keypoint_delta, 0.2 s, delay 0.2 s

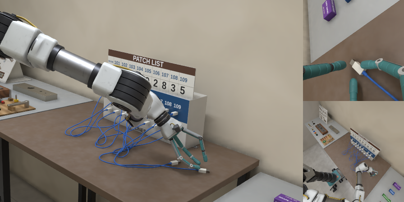R 223 610 1340, 70 71 -11, -70 71 11, 30, tips 0 -22 199, 18 11 200, -19 11 199. Base. Camera 646, 2 28 96, 100 -7 0

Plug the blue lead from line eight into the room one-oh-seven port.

R505505498497504501503498500t500500500i500500500m500500500 B500500500
